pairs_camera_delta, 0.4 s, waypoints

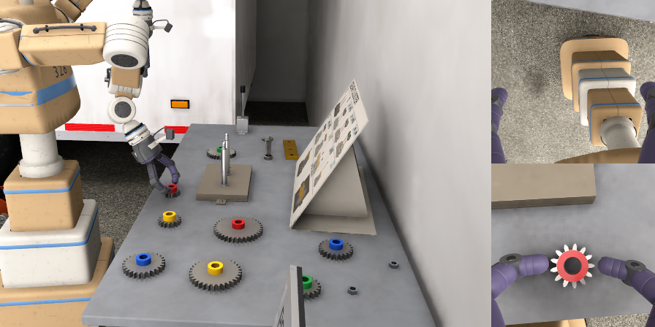R -186 63 1334, 52 83 22, -17 35 -92, 43, tips 0 -30 131, 0 30 131. L -310 -297 1616, -1 93 36, 12 36 -93, 126, tips 0 75 146, 0 -74 147. Base. Camera 562, 1 -93 -36

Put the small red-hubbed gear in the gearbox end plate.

R: position x=-1 y=+5 z=+1 grip=-8 thumb thumb_x=+0 thumb_y=+6 thumb_z=+0 index index_x=+0 index_y=-5 index_z=+0 | L: position x=+0 y=+0 z=+0
